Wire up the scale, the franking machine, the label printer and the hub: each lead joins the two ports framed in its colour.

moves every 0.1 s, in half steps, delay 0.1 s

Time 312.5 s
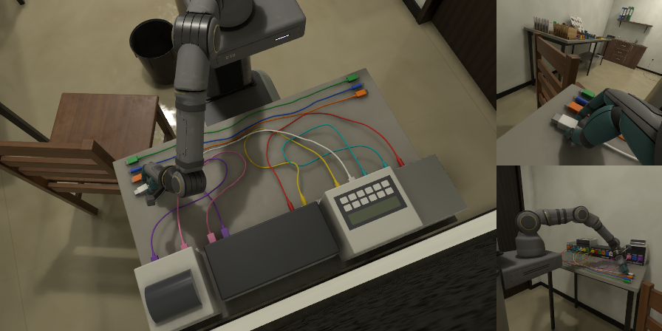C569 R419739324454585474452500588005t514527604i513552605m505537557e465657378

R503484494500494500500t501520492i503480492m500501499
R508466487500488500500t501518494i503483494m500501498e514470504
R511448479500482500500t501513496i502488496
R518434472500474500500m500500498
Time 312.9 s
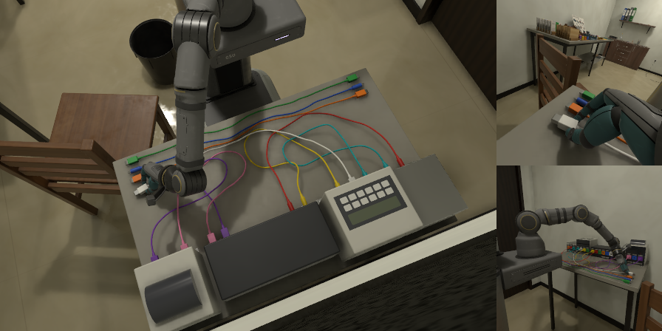C569 R419737323455585473449500586004t513527604i513551605m505537555e465654378

R523424465500466500500i501487495
R530430462500460500500
R534444462502458500500
R535466467502458500500
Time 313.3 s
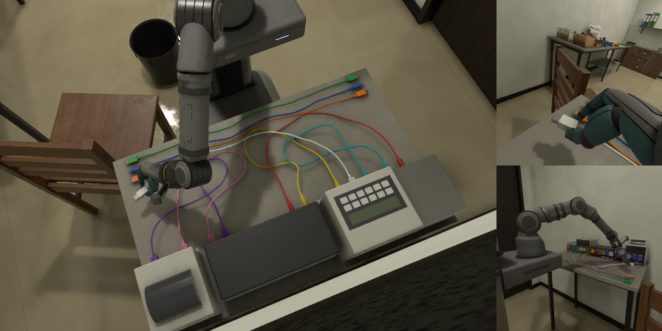C569 R423725317461585465433500575005t513527604i513551605m505537553e468644381

R536480471502456498500
R538490473500456498500
R538494473500456498500
R540496473500456500500
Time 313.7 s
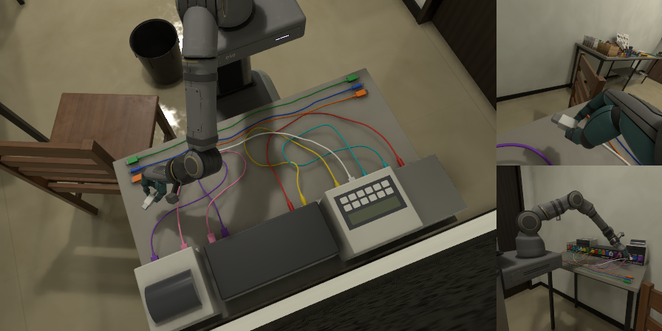C569 R431720310473585455414500552005t513527604i513551605m505537553e471636384

R540496475500456500500
R548498479500456500500
R555498484500458500500
R566502489500458500500
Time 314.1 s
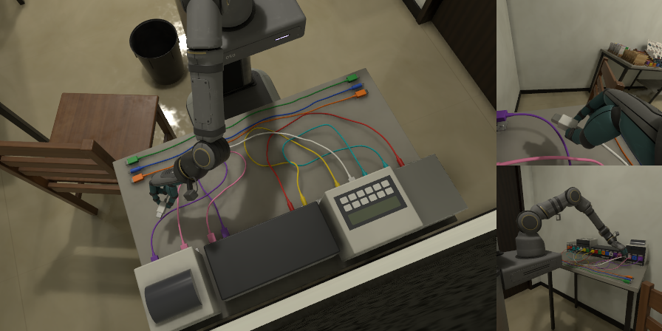C569 R439720306486586450404500527005t513527604i513551605m505537553e473632387

R578506495500456500500
R591510501502456498500
R600512506502456498500
R604514505500458498500
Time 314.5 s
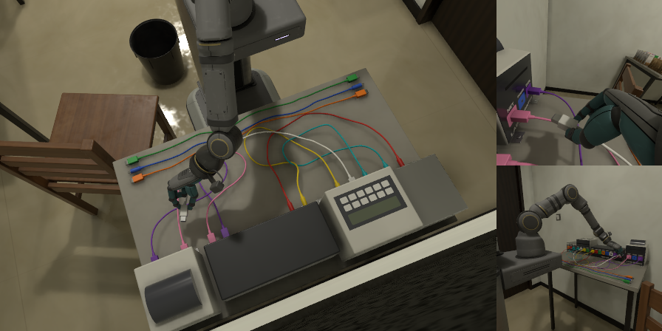C569 R454721305500586449400500500005t513527604i513551605m505537553e478628389

R603520499500456500500
R592524489500460500500
R576528481502464500500
R554524475500472500500
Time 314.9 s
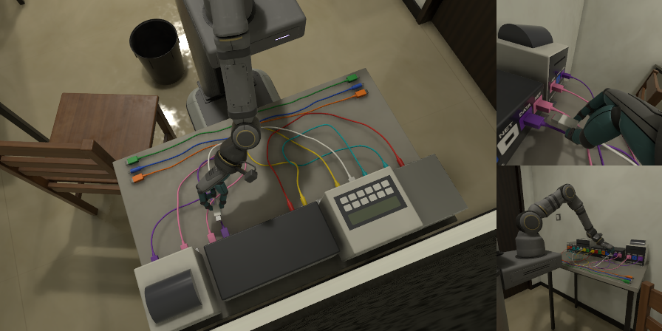C569 R472724305513586450403500475005t513527604i513551605m505537553e482629389

R538520477500480500500
R520510485500488500500
R509506493
hold
